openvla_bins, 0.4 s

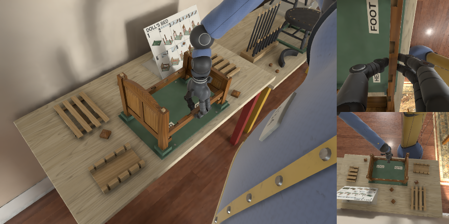R 128 -6 1077, 1 68 73, 67 54 -51, 14, tips 0 -19 176, 15 17 178, -15 17 178. Base. Camera 1694, 2 -64 -77

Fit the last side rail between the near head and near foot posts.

128 132 133 128 128 128 0 128 128 128 128 128 128 128 128 128 128 128 128
